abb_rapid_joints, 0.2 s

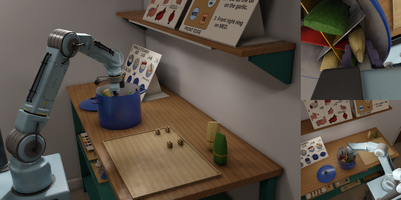R joints -25 28 13 94 -26 69 41, 493 287 144, 0 0 -100, -35 -94 0, 32. Torso joints 482. Camera 129 -1221 706, 31 88 -35, 93 -35 -5
MoveAbsJ [-24.5,28.3,12.9,94.1,-25.8,68.5,41.2], vmax, fine, tool0;
g_MoveTo 32.0;
Set_torso [482.3];

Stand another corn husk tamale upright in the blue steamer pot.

MoveAbsJ [-24.6,28.6,12.8,94.4,-25.7,67.9,41.5], vmax, fine, tool0;
g_MoveTo 22.5;
